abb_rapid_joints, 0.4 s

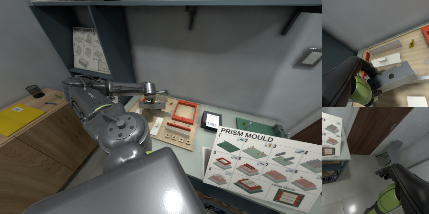R joints 128 92 -82 125 -85 97 -147, 330 -377 1211, 0 0 -100, 100 1 0, 96, tips 15 -12 123, 21 106 124, 4 106 125, -13 107 122, -28 104 102. L joints 93 117 -112 115 41 -66 85, 237 629 918, -1 1 -100, -32 -95 -1, 25, tips 11 -26 124, 23 -65 125, 8 -67 126, -10 -43 56, -22 -42 51. Torso joints 458. Base. Head 66 43. Camera 54 79 1432, 30 66 -69, 91 -41 0
T_ROB_R: MoveAbsJ [127.7,92.5,-82.3,125.0,-85.0,96.5,-147.4], vmax, fine, tool0;
T_ROB_R: g_MoveTo 96.0;
T_ROB_R: Set_thumb [15.0,-12.1,123.1];
T_ROB_R: Set_index [21.1,105.7,124.2];
T_ROB_R: Set_middle [4.0,106.3,125.3];
T_ROB_R: Set_ring [-12.5,106.7,121.6];
T_ROB_R: Set_little [-28.1,104.4,102.2];
T_ROB_L: MoveAbsJ [92.8,117.1,-111.9,115.3,40.7,-66.0,85.0], vmax, fine, tool0;
T_ROB_L: g_MoveTo 25.1;
T_ROB_L: Set_thumb [10.7,-25.6,123.9];
T_ROB_L: Set_index [23.4,-64.6,125.1];
T_ROB_L: Set_middle [7.6,-66.9,126.0];
T_ROB_L: Set_ring [-10.3,-43.2,56.1];
T_ROB_L: Set_little [-21.9,-41.9,51.2];
Set_torso [458.3];
Set_base [0.0,0.0,0.0];
Set_head [65.9,43.1];

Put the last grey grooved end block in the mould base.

T_ROB_R: MoveAbsJ [127.7,92.7,-82.3,125.0,-85.0,96.5,-147.6], vmax, fine, tool0;
T_ROB_R: Set_thumb [14.9,-12.0,123.1];
T_ROB_L: MoveAbsJ [91.0,113.9,-108.1,114.7,45.0,-58.9,72.0], vmax, fine, tool0;
T_ROB_L: g_MoveTo 9.9;
T_ROB_L: Set_thumb [19.3,-68.9,102.5];
T_ROB_L: Set_index [20.4,-43.3,116.3];
T_ROB_L: Set_middle [5.2,-44.0,114.0];
T_ROB_L: Set_ring [-10.7,-42.7,55.6];
T_ROB_L: Set_little [-21.4,-41.5,51.5];
